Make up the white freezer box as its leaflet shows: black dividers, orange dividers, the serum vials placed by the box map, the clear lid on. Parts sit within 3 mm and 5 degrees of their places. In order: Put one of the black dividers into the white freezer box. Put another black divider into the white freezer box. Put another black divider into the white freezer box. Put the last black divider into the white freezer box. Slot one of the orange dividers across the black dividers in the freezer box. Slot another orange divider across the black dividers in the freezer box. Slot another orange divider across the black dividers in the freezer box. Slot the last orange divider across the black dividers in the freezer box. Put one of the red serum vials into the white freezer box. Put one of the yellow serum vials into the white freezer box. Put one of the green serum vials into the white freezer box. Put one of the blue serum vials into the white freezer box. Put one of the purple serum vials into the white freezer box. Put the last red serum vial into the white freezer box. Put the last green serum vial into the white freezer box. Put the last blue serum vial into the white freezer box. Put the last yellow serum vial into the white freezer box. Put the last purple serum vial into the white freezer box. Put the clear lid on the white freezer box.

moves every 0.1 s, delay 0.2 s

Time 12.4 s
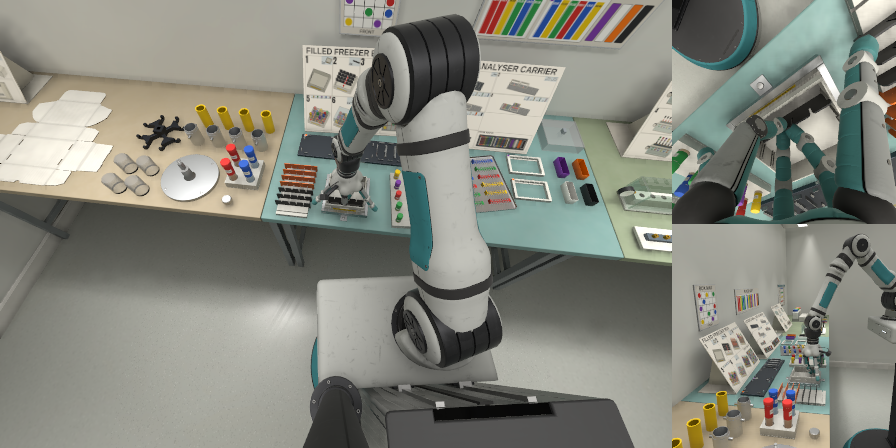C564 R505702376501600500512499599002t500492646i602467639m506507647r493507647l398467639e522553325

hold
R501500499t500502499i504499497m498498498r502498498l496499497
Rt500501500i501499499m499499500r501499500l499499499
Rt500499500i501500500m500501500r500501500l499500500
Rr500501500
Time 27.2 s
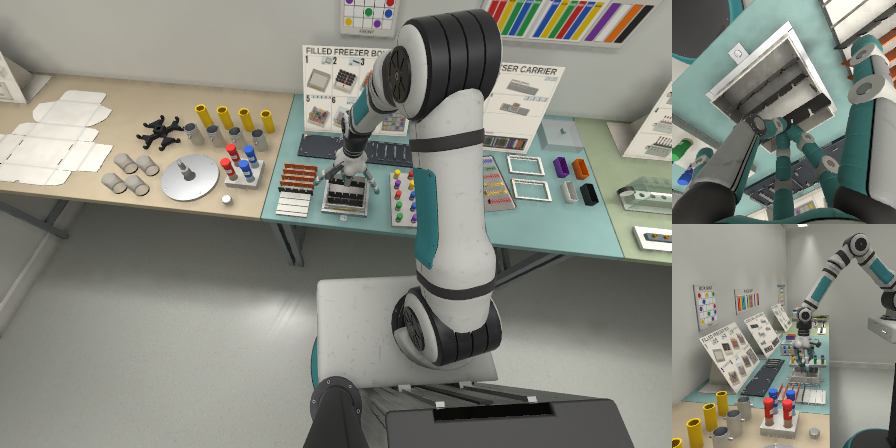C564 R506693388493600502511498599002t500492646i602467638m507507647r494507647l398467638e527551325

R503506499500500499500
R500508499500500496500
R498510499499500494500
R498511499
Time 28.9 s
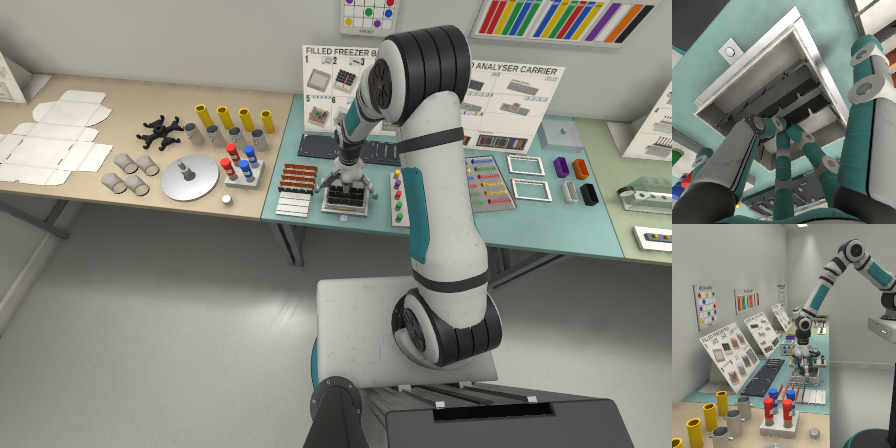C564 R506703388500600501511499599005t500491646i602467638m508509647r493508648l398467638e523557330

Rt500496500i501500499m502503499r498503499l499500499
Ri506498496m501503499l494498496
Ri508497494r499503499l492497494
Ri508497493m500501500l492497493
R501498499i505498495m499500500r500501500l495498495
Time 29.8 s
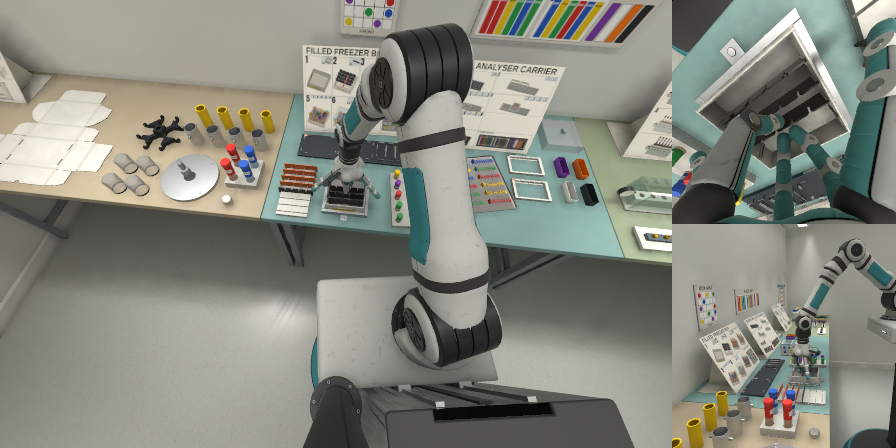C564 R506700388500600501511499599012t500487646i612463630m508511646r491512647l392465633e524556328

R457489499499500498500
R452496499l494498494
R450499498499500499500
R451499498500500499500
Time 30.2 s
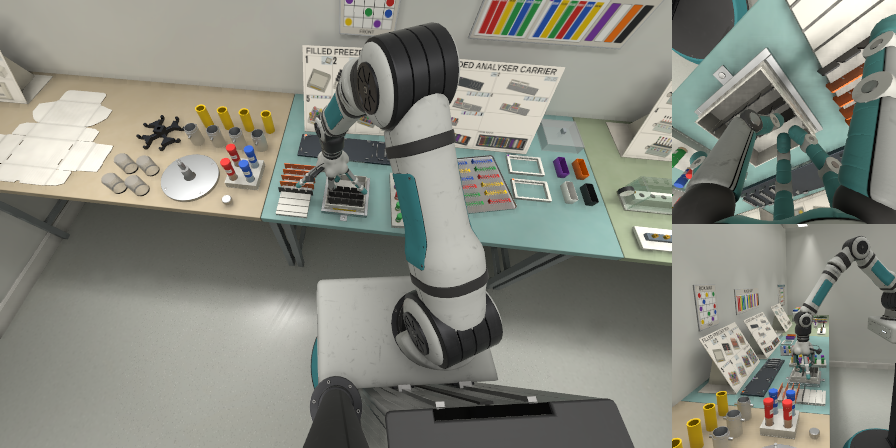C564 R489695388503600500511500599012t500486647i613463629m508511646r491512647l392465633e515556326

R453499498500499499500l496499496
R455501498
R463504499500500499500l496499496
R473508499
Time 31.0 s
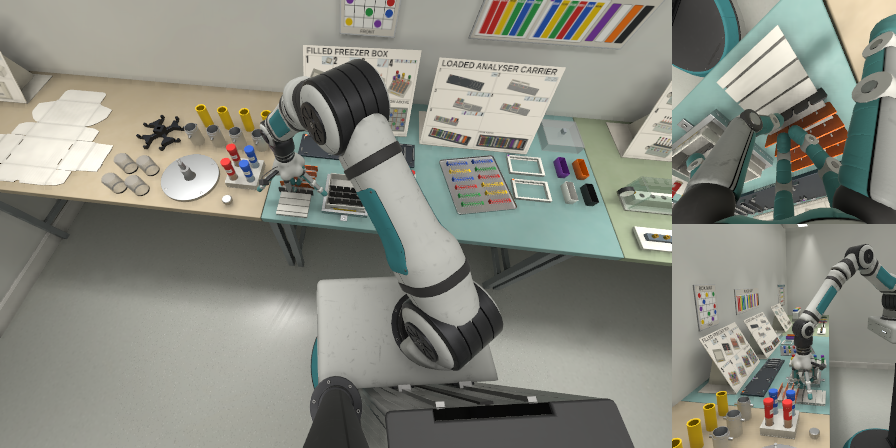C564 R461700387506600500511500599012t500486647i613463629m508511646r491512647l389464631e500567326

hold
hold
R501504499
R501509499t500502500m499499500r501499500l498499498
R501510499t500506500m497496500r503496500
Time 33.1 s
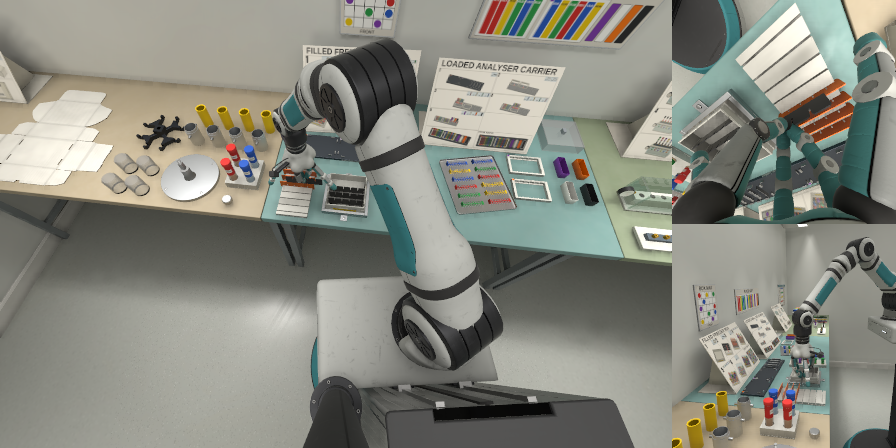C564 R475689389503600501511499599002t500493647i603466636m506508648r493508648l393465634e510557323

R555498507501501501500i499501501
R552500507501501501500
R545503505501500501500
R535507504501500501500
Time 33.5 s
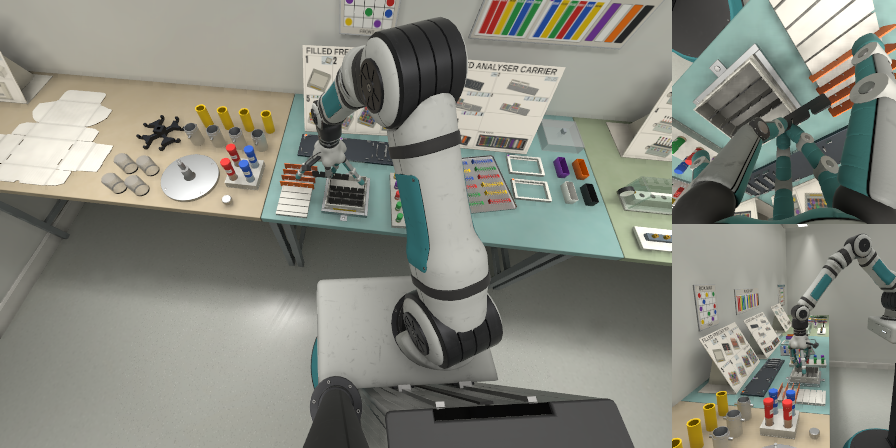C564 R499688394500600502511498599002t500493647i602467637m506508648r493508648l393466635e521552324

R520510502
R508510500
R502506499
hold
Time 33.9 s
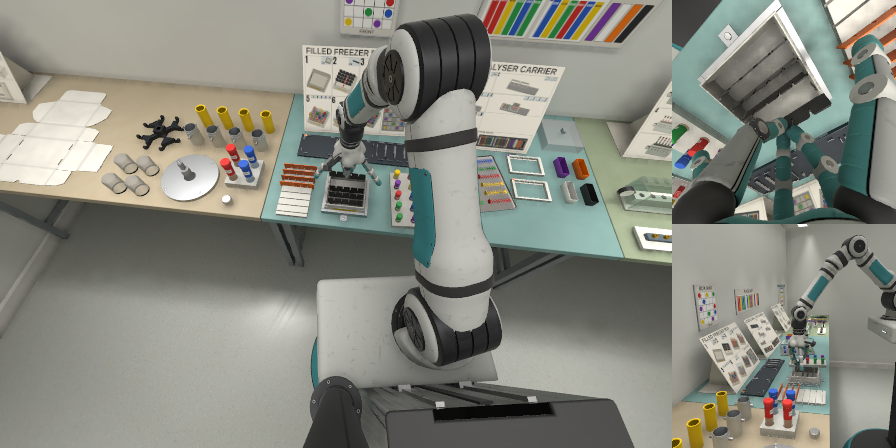C564 R507692394499600503512497599002t500493647i602467638m506508648r493508648l393466635e526553326

hold
hold
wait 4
R501501500499500502500
R501502500497501503500
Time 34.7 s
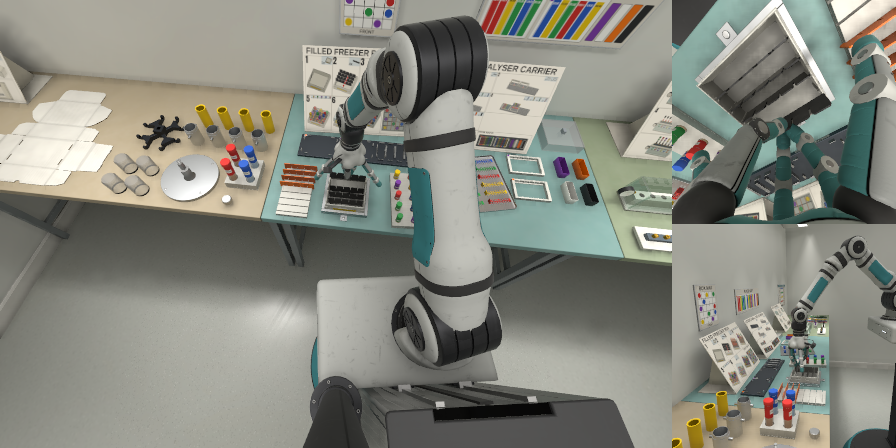C564 R507692394500600503512497599002t500493647i602467638m506508648r493508648l393466635e525553327

R502504500
R503506499
R504506498
R503506499500500499500
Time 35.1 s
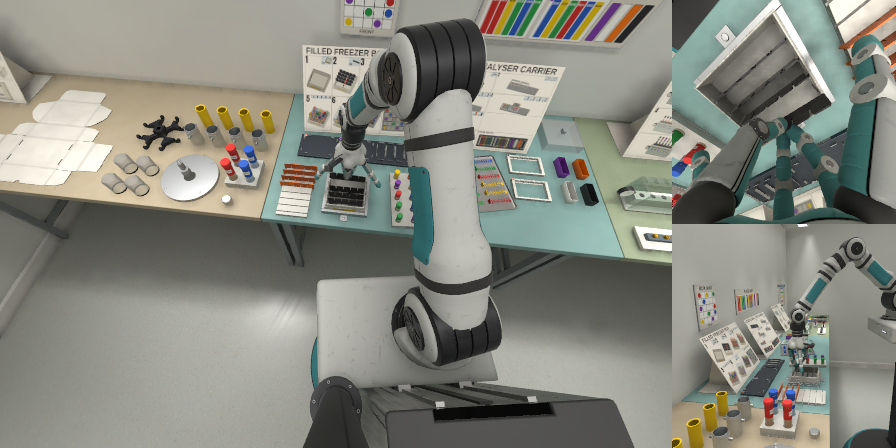C564 R507695395497600500512500599002t500493647i602467638m506508648r493508648l393466635e526555329

R500507499500500496500
R498510499499500495500
R498511499500500496500
R499511499
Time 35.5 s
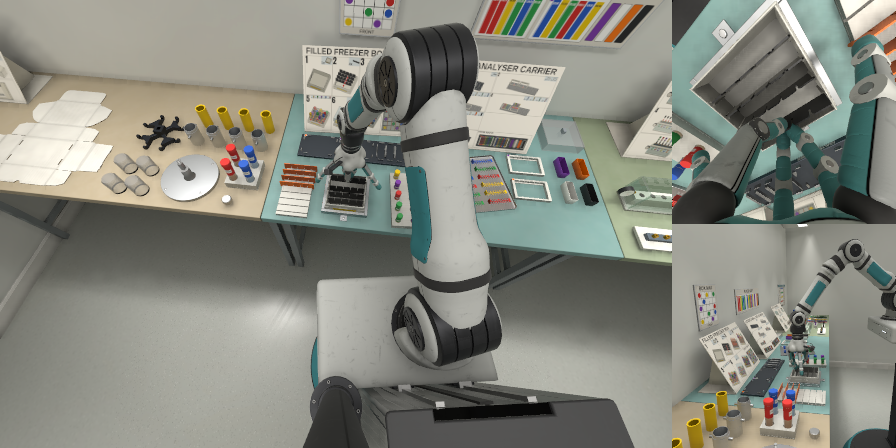C564 R507698395501600499513500599002t500493647i602467638m506508648r493508648l393466635e524558331

R500509499500500499500
R501506500
hold
hold
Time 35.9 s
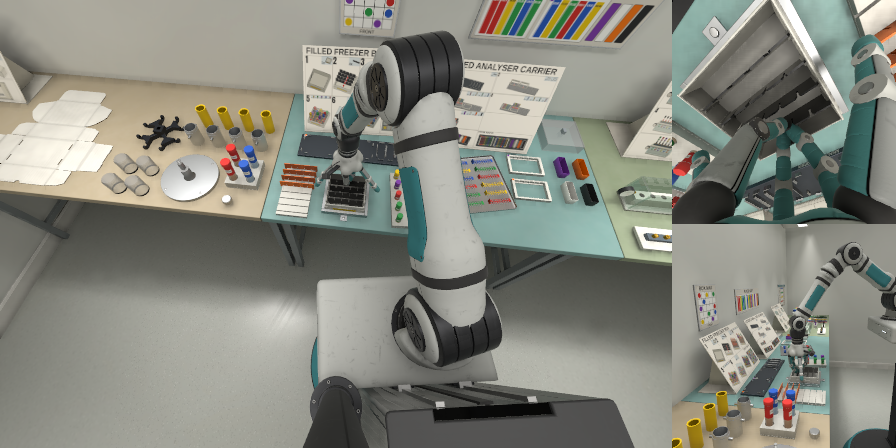C564 R506702395504600499512500599002t500493647i602467638m506508648r493508648l393466635e523561332

hold
R501500499t500502499m498498499r502498499
Rt500500499m500499500r500499500
Rt500499500m500501500r500501500
Rt500499500m501501500r500501500
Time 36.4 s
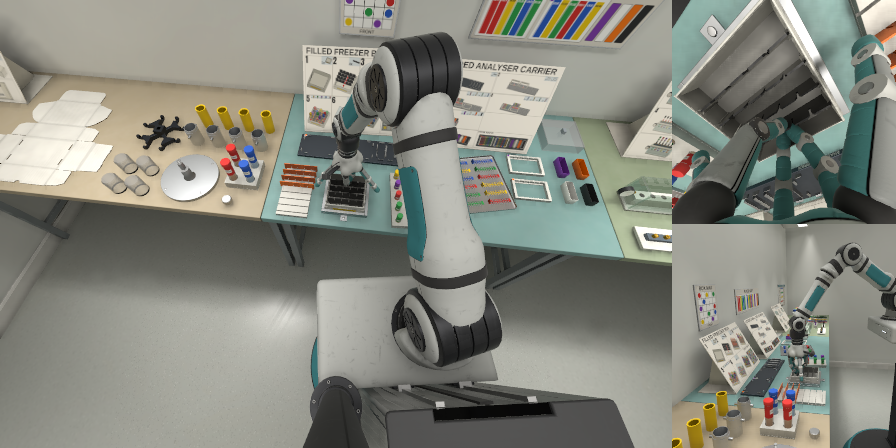C564 R507703395504600499512500599003t500493647i602467638m507508648r493508648l393466635e523561333

Rt500499500r499501499
Rt500499500m501501500
Rt500495499i501500500m502504499r497504499
Rt500494500i506498496m502503499r498503500l497499497
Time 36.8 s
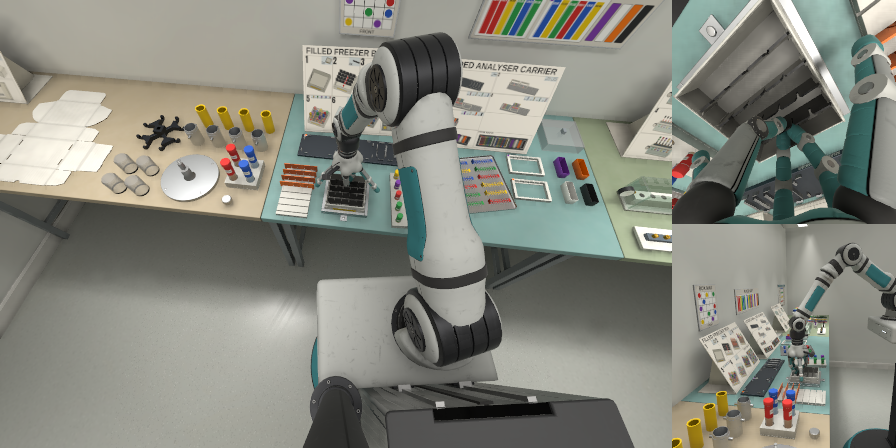C564 R507703395504600499512500599006t500491647i602467638m508509648r492509648l393466635e523561333

Rt500495500i508497494m501502499r499502500l495498496
Rt500498500i507497494r501500499l495498495
Ri505498495l496498496
R501498499i504499497m499501500
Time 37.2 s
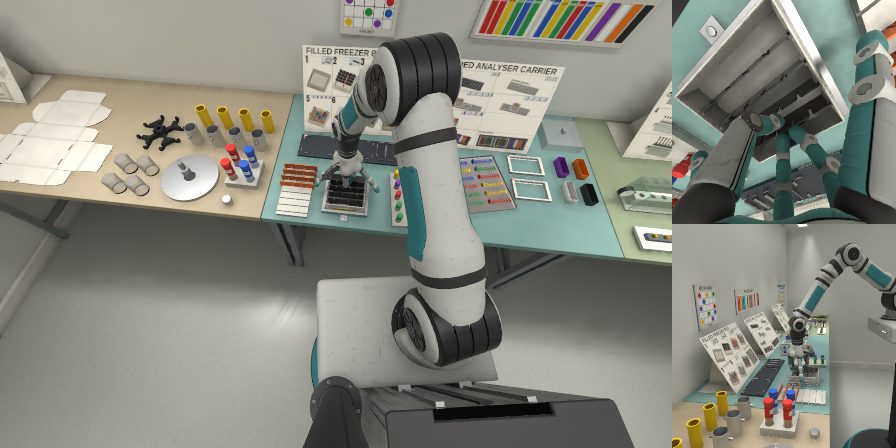C564 R507703395504600499512500599012t500486647i609465633m509511647r491512647l389464631e523561333

R501493499l496499496
R498486499
R485482499
R470483499500499501500l497499497
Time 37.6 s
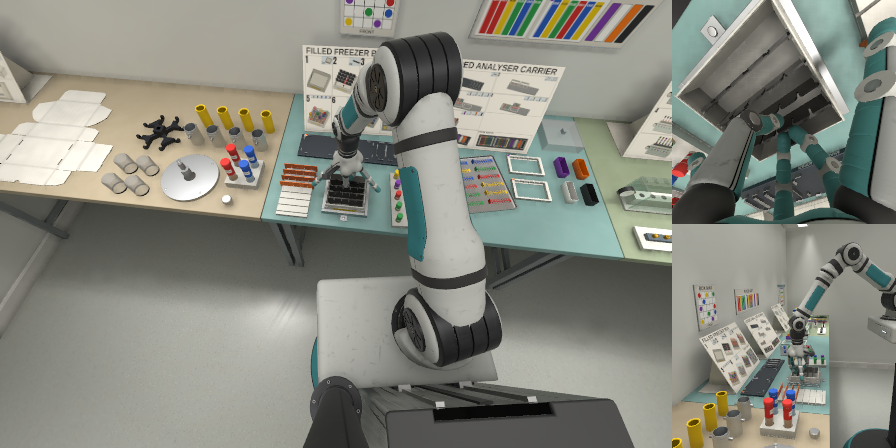C564 R506700395504600500512500599012t500486647i613464629m508512647r492511646l390464632e523559331

R458489499
R453495498500499501500
R451499498500499502500
R451499498l496499496
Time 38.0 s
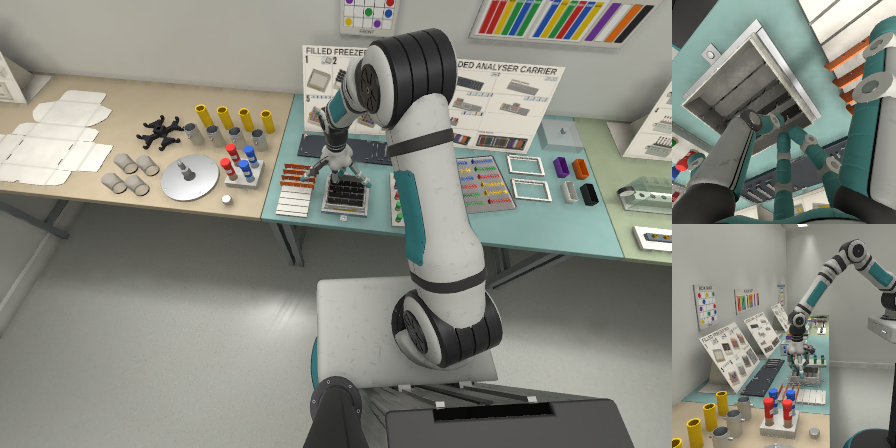C564 R490695394503600500511500599012t500486647i613464629m508512647r492511646l390464632e516559329

R453499499501500502500
R455500499
R463504499
R473508499500499502500
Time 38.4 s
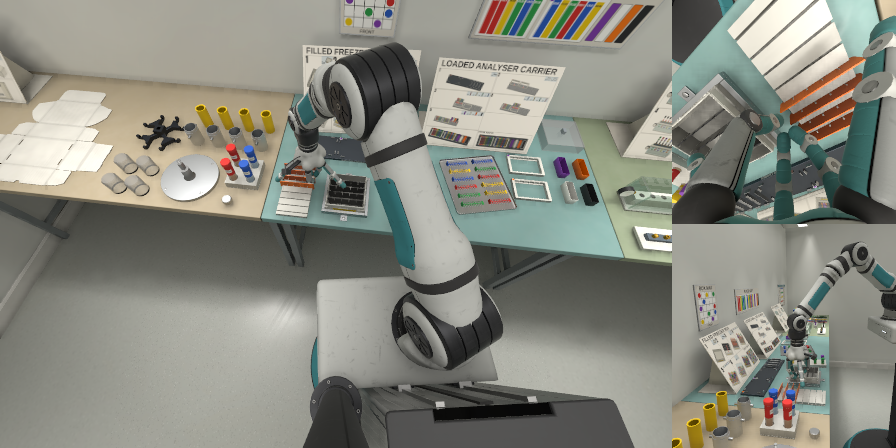C564 R469696394501600500511500599012t500486647i613464629m508512647r492511646l389464631e506564328

R487510499
R496508499500500501500
R500504499
R501500499
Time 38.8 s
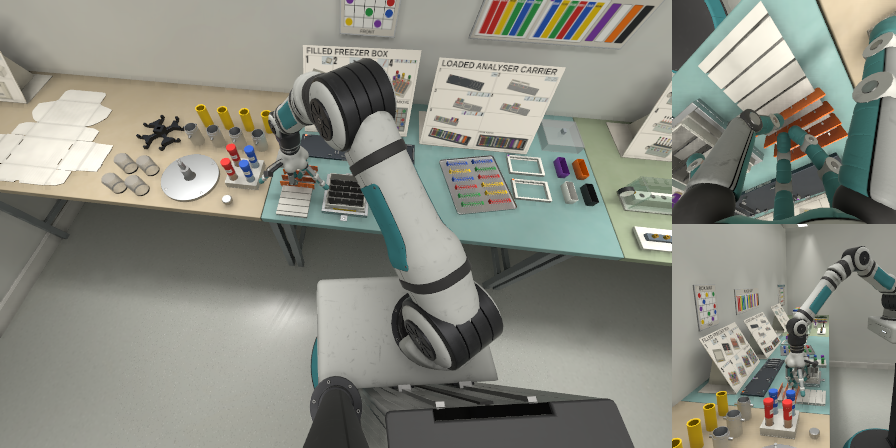C564 R461699394500600500510500599012t500486647i613464629m508512647r492511646l389464631e503569329

hold
hold
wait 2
R501504499
R501508499t500502500m499498500r501499500l498499498
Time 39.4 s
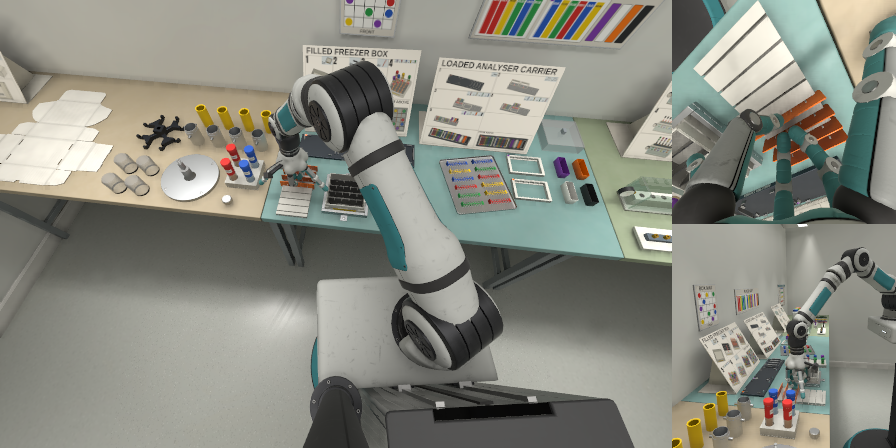C564 R461700394500600500510500599012t500486647i613464629m508512647r492511646l389464631e502569329

R501509499t500505500m497495500r503496500
R501506499t500505500
R501503499t500505500m497495500r503496500
Rt500505500m495494502r504495501
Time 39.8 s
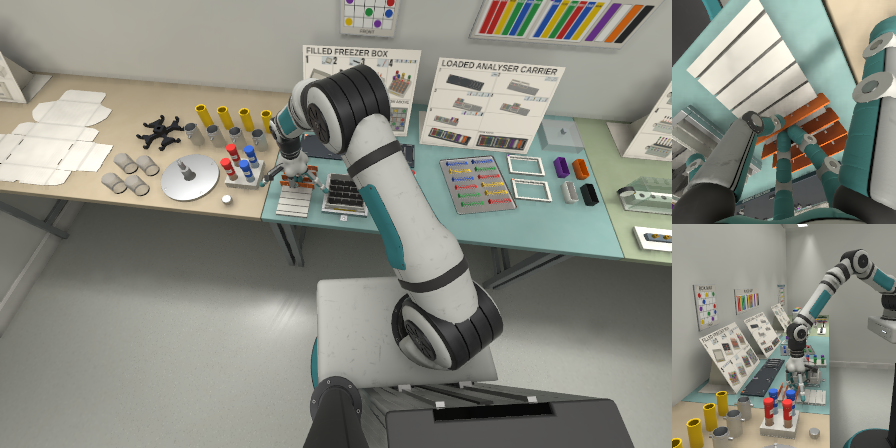C564 R461704394500600500510500599006t500490647i613464629m507509648r493509647l389464631e502571330

Rm495494501r505495502
Rt500502498m496495497r505496499
Rt500503497i497501503m496495493r504497495l501500501
Rt500504497i495501504l503501503
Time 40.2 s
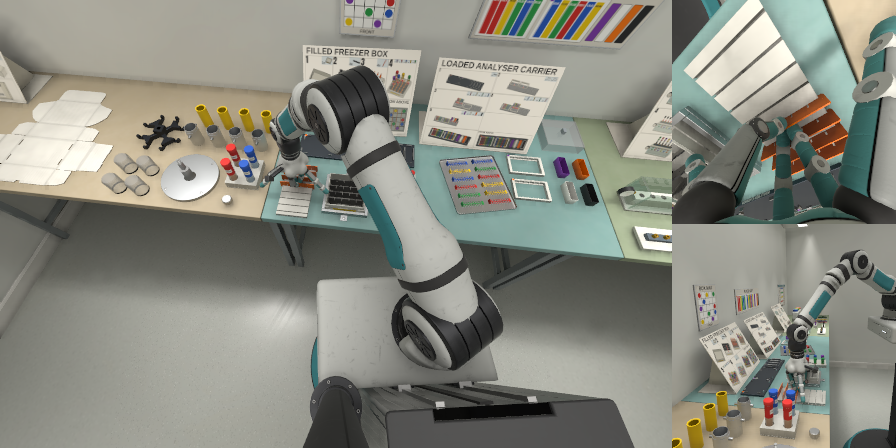C564 R461704394500600500510500599002t500491648i613464629m506506651r494506650l388464630e502571331

R501497499i495501504l504501503
R501491499500499500500l504501503
R503483499500496500500t500503498i495501504
R509472498501483500500i495502504l504502503
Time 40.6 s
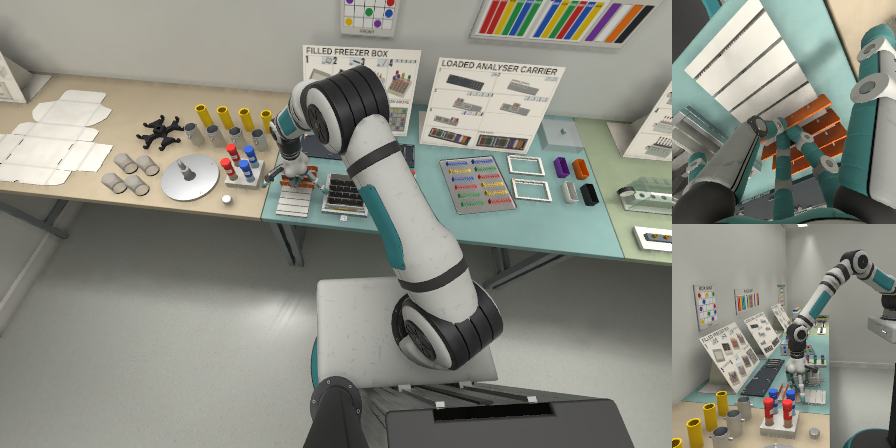C564 R461703394500600500510500600002t500493647i607465634m507507648r494507647l392465634e502571330

R519465496501470501500l505502504
R532469493501462501500
R544479491501460500500i498501501
R550488490501462500500
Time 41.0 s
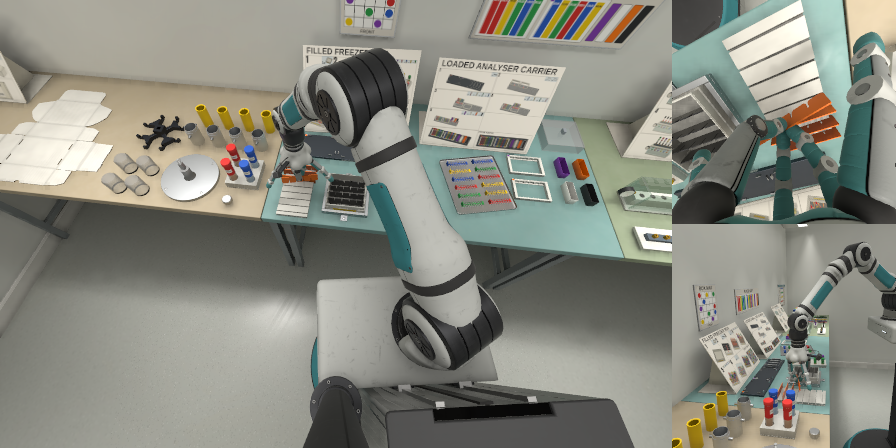C564 R469691393499600501472499596002t500492646i603467637m507507648r494507647l397467637e508560326

R552494490500464500500
R553498489500465500500
R553499489501466500500l501500500
R552499489501467500500
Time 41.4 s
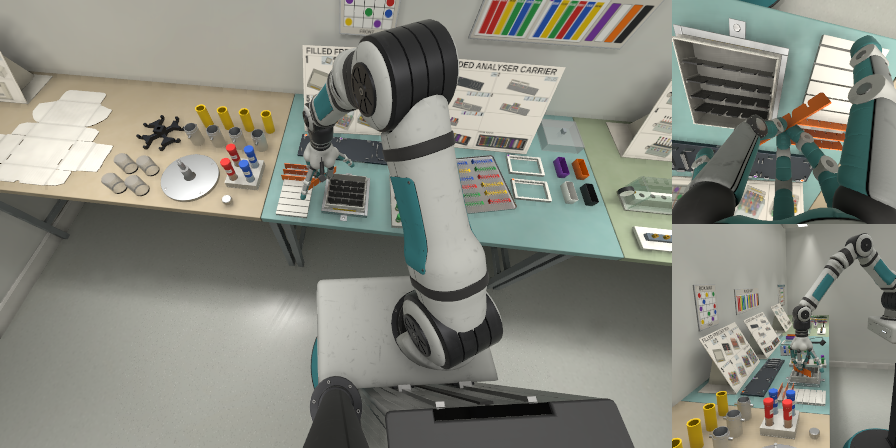C564 R490688389497600501426497568002t500492646i601467638m507507648r494507647l398467638e519551322

R550500490500468500500
R542504492500470500500
R531508493500474500500
R517509496500483500500
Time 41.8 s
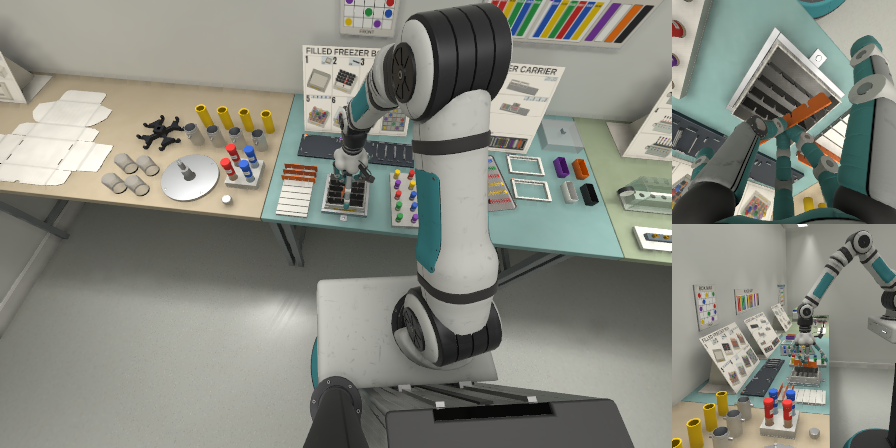C564 R512689385496600500403496522002t500492646i601467638m507507648r494507647l399467638e529548321

R507509498500492499500
R502505499
hold
R501499499
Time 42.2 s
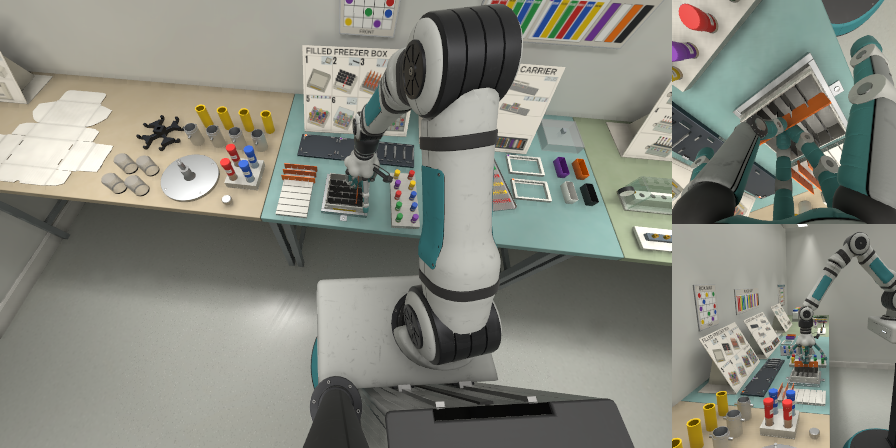C564 R515692384497600500401497511002t500492646i601467638m507507648r494507647l399467638e530549323

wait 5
R501502499501500500500
R501504499501501500500
R501505499
R501505499
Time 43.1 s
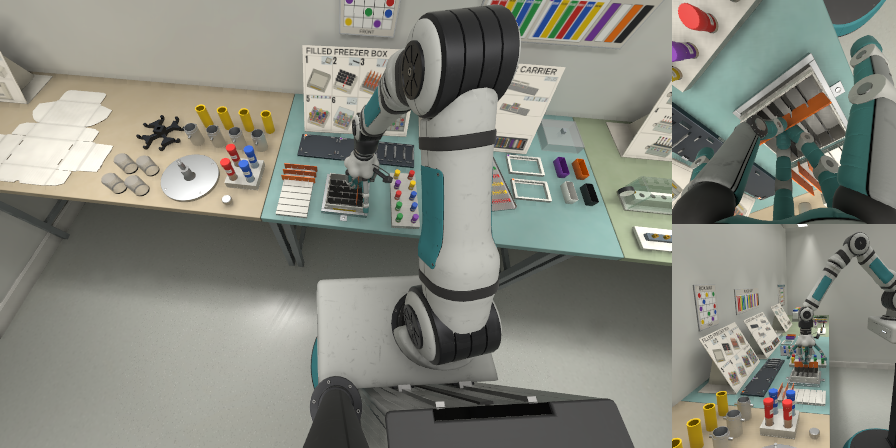C564 R515693384497600500401497512002t500492646i601467638m507507648r494507647l399467638e530549324

R501507499
R501510499
R501510499
R501509498
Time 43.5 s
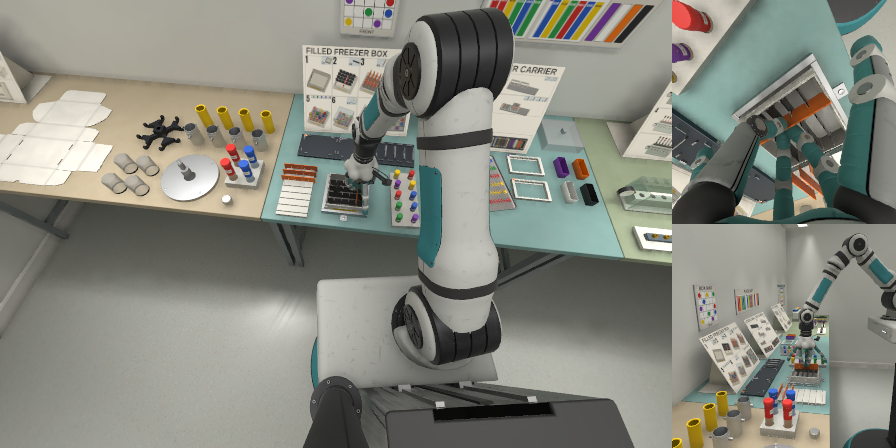C564 R515696384497600500401497512002t500493646i601467638m506507648r494507647l399467638e530551326

R501506498
R501503499
hold
hold
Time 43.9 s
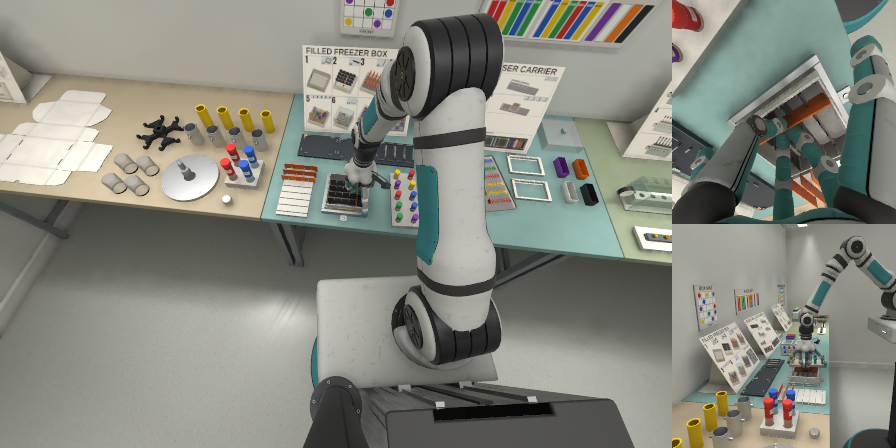C564 R515700384497600500401497512002t500492646i601467638m506507648r494507647l399467638e529553327

hold
R501498499t500502499m498498499r502499499
Rt500500499m499500500r500499500
Rt500499500m500501500r500501500
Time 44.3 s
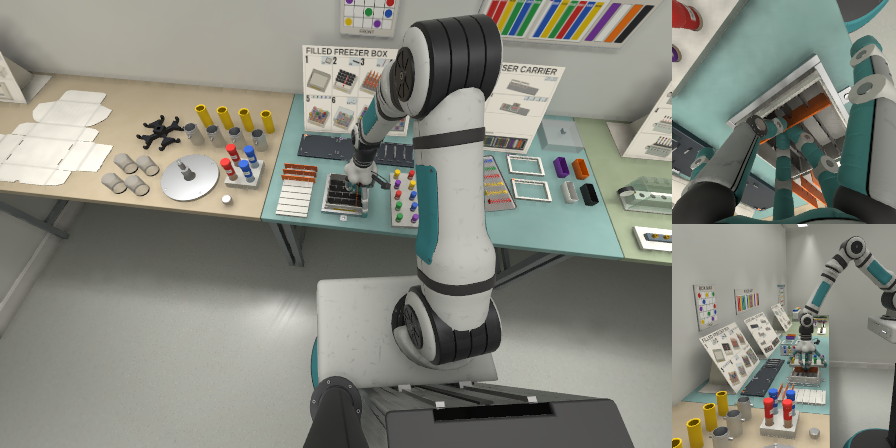C564 R515700384497600500401497512002t500492646i601467638m506507648r494507647l399467638e529553327

Rt500499500m500501500r499501500
Rt500499500m501501499
Rt500499500r499501500
Rt500496500m503504500r498504500
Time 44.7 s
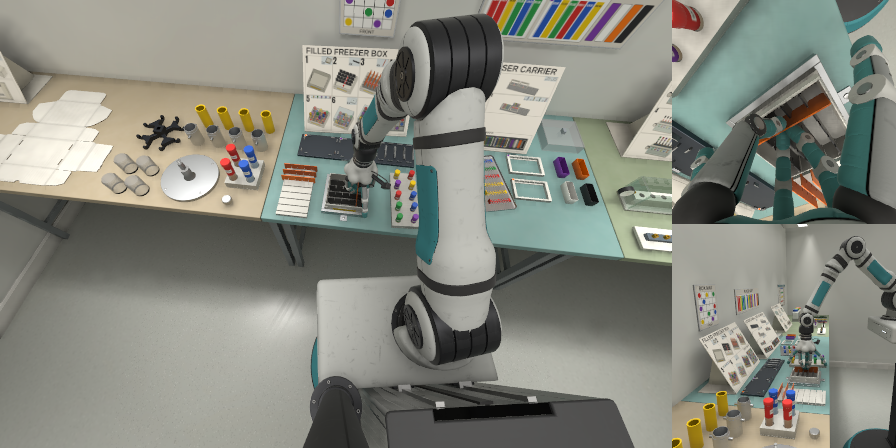C564 R515700384497600500401497512005t500491646i601467638m507508648r493508647l399467638e529553327

Ri501500499l499500499
Ri504499497m502504500r498503500l496499497
Rm502503500r498502500
R501499499i503499498r498502500l497499498
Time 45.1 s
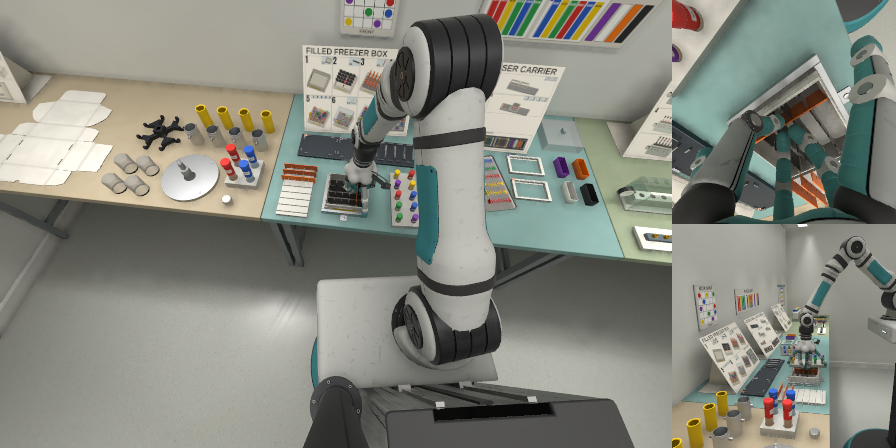C564 R515700384497600500401497512011t500487646i603467637m508511647r492511647l397467637e529553327

Rm502502501
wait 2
R501492499500501500500r500500501
R498485500500504500500
R485483504500516500500i503499498m499500500r501499500l497499498
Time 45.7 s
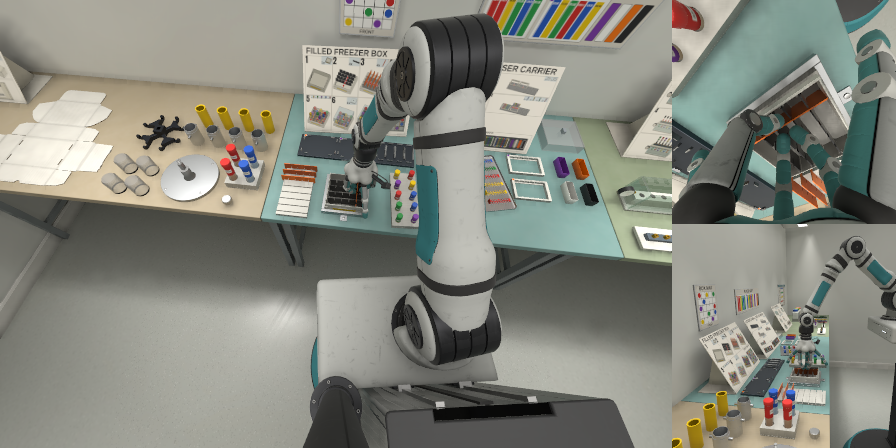C564 R515699384497600500401497513014t500487646i605466635m510513647r490513647l395466635e529552326

R470486509500529500500i505498496m499499499l495498496
R459492512500535499500i505498496m498499499r501499499l495498496
R454497514500536499500i504498496l495498496
R452499515500536500500i503499497m499499500
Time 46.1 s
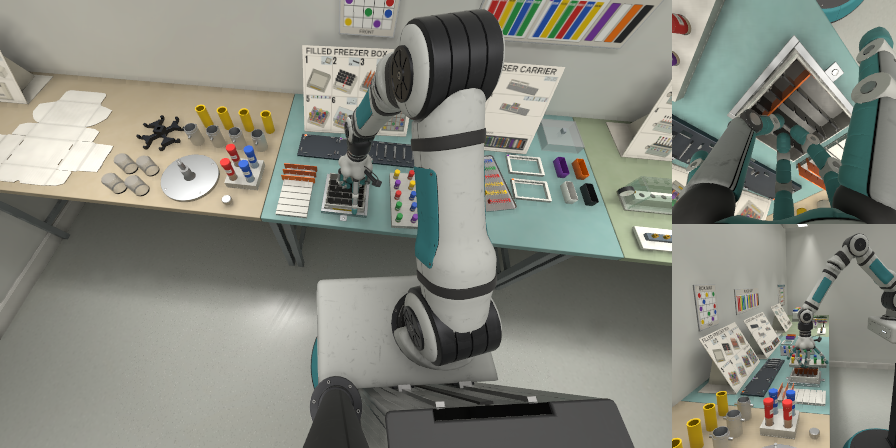C564 R504693388498600501411498546013t500487646i609465632m509512647r491512647l391464632e524552325

R452499515499536500500t500499500r501500500
R452499515499536501500
R452499515500536501500
R454501514500536500500
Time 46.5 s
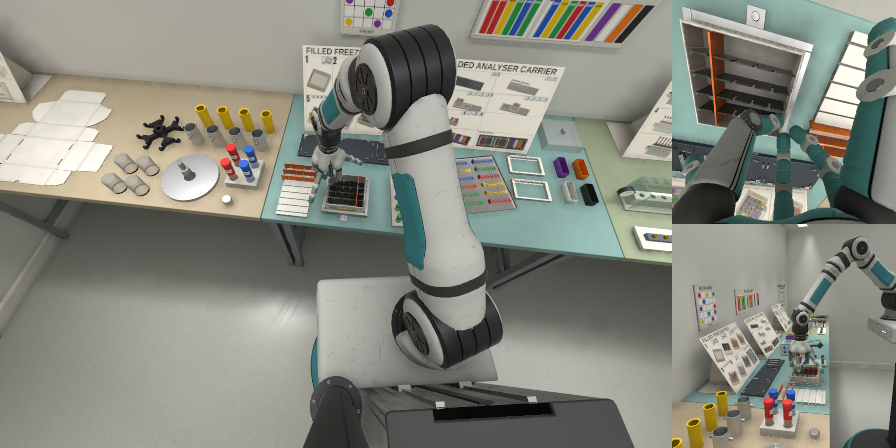C564 R483693394500600501447499585012t500486646i612464629m508512647r492511647l387463629e514559328

R457504513500535500500
R468509510500531501500
R480513506500526501500
R491512502500516501500
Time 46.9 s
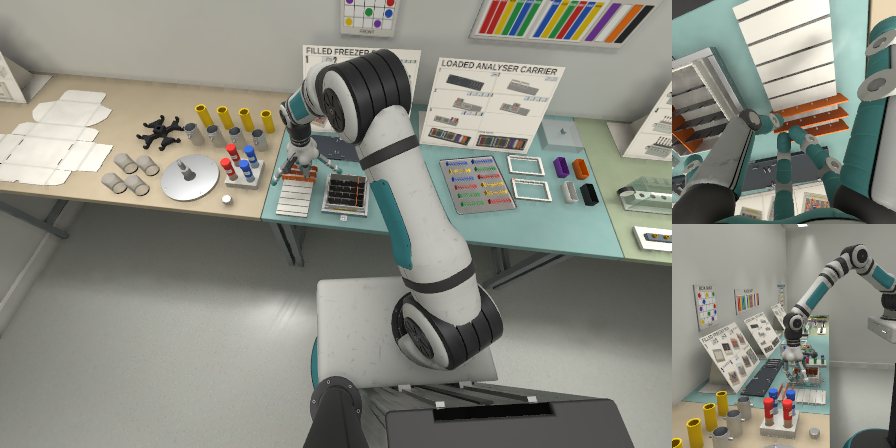C564 R465696400501600500495500600012t500486646i612464629m508511647r492511647l387463629e505569331

R498509500500507501500
R501505499
hold
hold
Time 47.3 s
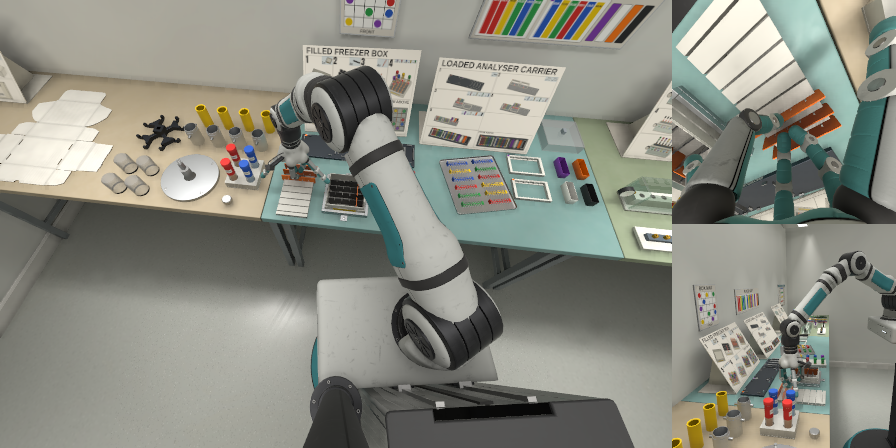C564 R462700401500600500511500599012t500486646i612464629m508511647r492511647l387463629e503573332

hold
hold
R501498499500501500500
R502498500
hold
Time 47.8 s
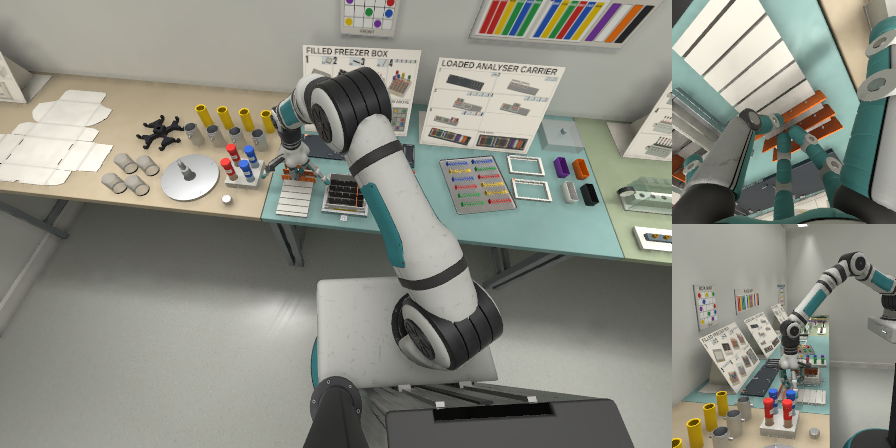C564 R462700401500600500511500599012t500486646i612464629m508511647r492511647l387463629e503573332

hold
hold
R501503499
R501508499t500501500m499498500r501498500
R501509499t500505500m497496500r503496500
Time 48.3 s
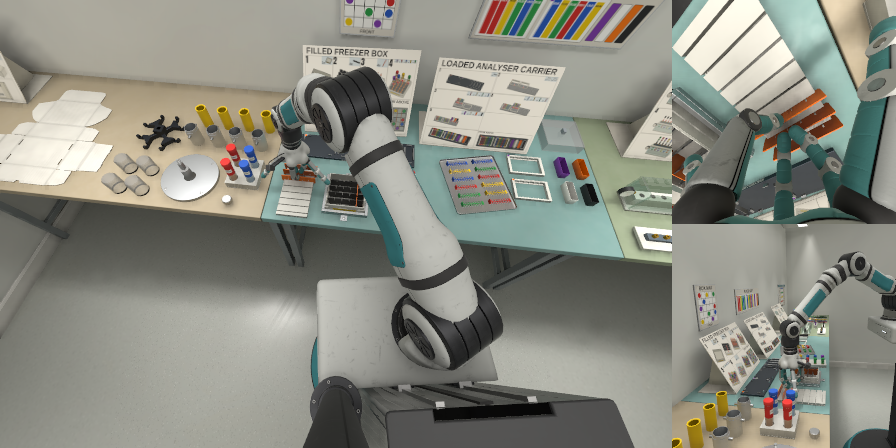C564 R462701401500600500511500599012t500486646i612464629m508511647r492511647l387463629e503573333

R501506499m497496500r503496500
R501503499t500505500m496495500r503495500
Rt500505500m495494501r505494501
Rt500505500m495494501r505494501
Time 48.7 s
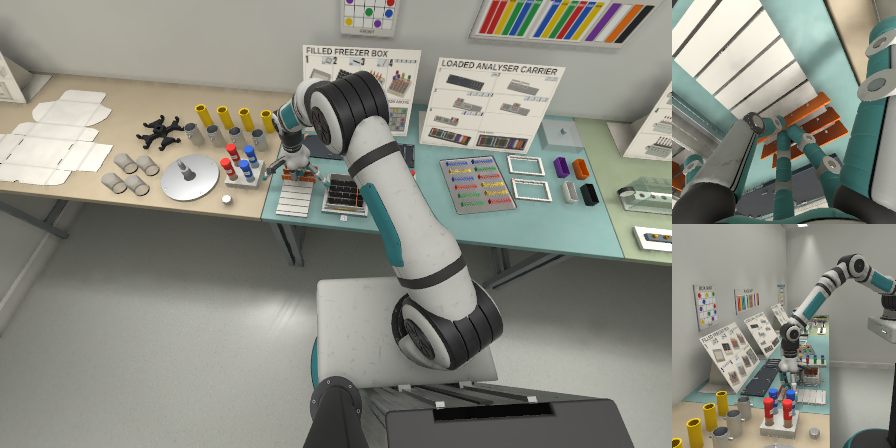C564 R462704401500600500511500599005t500490647i612464629m507508648r493508648l387463629e502575333

Rt500502499m496495499r505496499
Rt500503497i497501503m496496494r504496494l502501502
Ri496501503r504497494l504501503
Ri495501504l505502504
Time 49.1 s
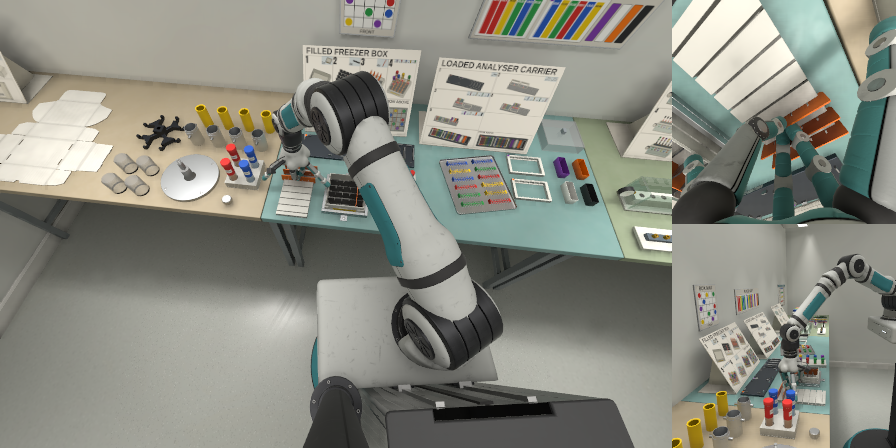C564 R462704401500600500511500599002t500491647i612464630m506506650r494506650l388463630e502575333

Rt500503498i495501504
R501495499t500502499i497501503l506502505
R501488499500499500500i497501503
R505478498501491500500i496502503l505502504
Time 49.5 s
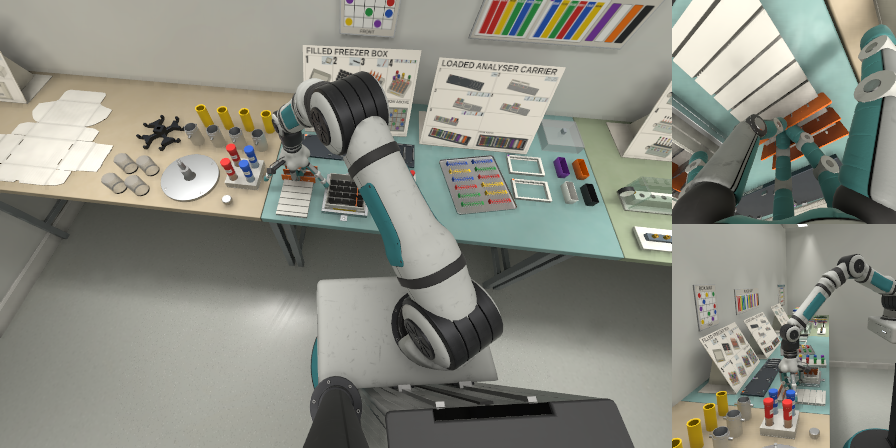C564 R462704401500600500511500599002t500492646i606465634m506507647r494507647l393465634e503575333

R511469495501477500500i496502503
R520467492501466500500
R531474489501462500500
R540483486500461500500i499500501
